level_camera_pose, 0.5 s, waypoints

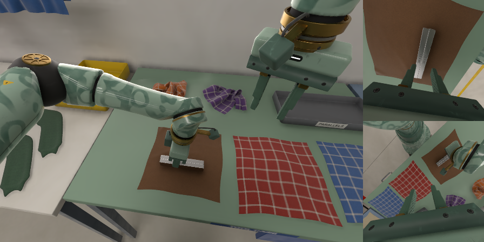R 160 216 230, 1 100 0, -83 1 56, 38. L -14 488 282, -14 99 3, -15 1 -99, 38. Base. Head 8 48. Camera 1410, 0 74 67, 100 0 0
R540554307501600500417501556038 L497622320486599503485501401038 B500500500 E500500

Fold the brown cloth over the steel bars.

R535582304501600501459500591038 L485621317494600502485501401038
